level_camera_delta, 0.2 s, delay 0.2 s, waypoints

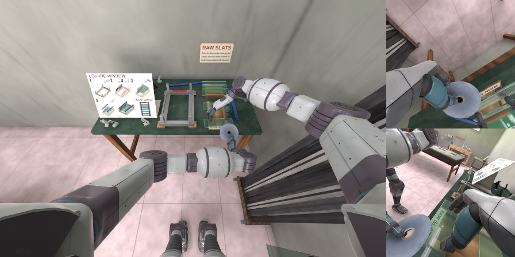R 172 677 573, 0 98 -20, -99 -2 -11, 88, tips 21 4 153, 34 111 154, 10 113 153. L 254 735 455, 3 3 100, -1 -100 3, 0, tips 25 -40 155, 32 -61 154, 9 -60 151. Base. Head 0 54. Camera 726, 0 81 58, 100 0 0

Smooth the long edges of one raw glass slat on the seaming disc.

R504527496497500501497t501502501i500499500m499498501 L491491498523504487499t500462485i497511495m498509495 B500500500
